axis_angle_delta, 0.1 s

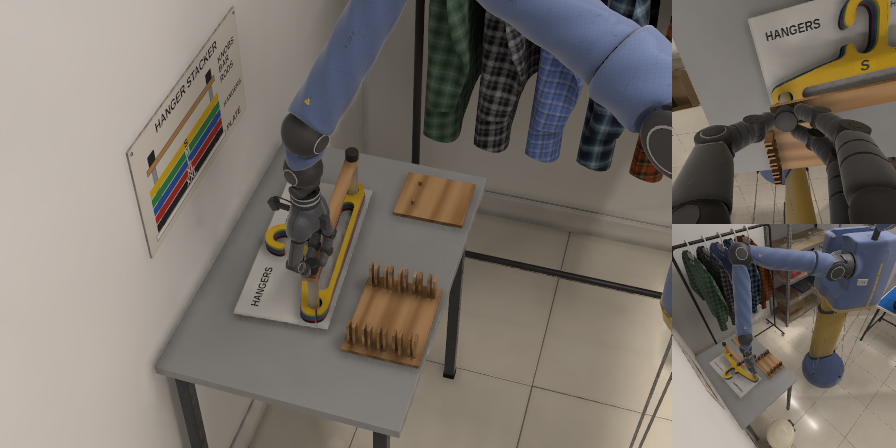R 339 -858 950, 0 0 -100, -95 -32 0, 21, tips 0 -22 176, 15 22 178, -15 21 178. Base. Camera 1211 302 2504, -45 -55 -71, -75 66 -3

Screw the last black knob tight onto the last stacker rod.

position: 0.1 -0.1 0.0; rotation: -0.01 0.01 -1.00 25.0; gripper: 0.6; thumb: 0.0 1.4 -0.5; index: 0.0 -1.3 -0.4; middle: 0.0 -1.0 -0.3
base: 0.0 0.0 0.0
